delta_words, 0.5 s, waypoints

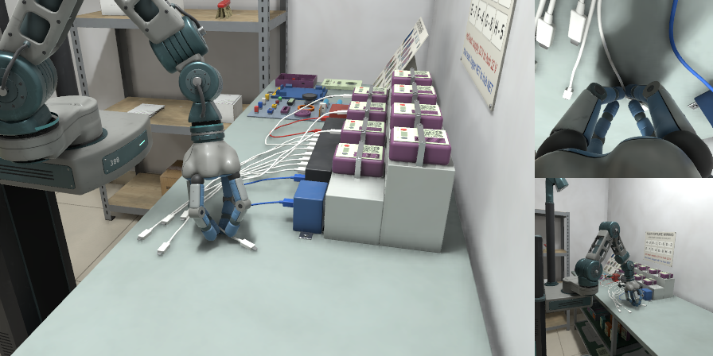R -94 453 733, 9 95 -29, 88 -21 -42, 15, tips 0 -9 157, 14 0 159, 0 25 158, -25 0 158. Base. Camera 1276, 0 44 90, 100 1 0

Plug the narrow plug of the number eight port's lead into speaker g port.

R right 0 tipnear 1 open 8t500492499i506500500m500500500r500500500 B500500500
